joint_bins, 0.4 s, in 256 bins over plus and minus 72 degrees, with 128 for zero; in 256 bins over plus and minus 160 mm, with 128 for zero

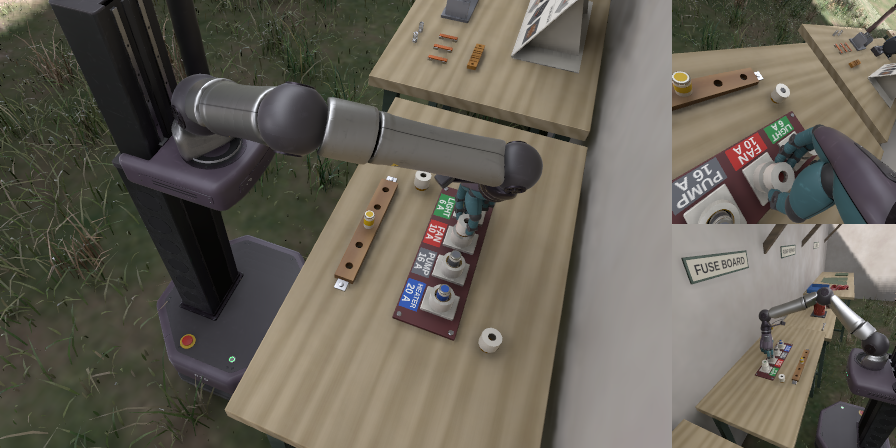R joints 28 62 54 66 -22 75 -97, 603 43 72, 8 -19 -98, -38 90 -21, 29, tips 15 24 124, 24 68 125, 6 68 125, -10 40 60, -21 40 54. Torso joints 656. Base. Camera 583 -614 848, -22 57 -79, 93 37 0

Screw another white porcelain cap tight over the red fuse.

125 106 107 154 137 80 205 38 128 128 128 128 128 128 128 128 128 128 129 126 127 129 126 128 128 128 128
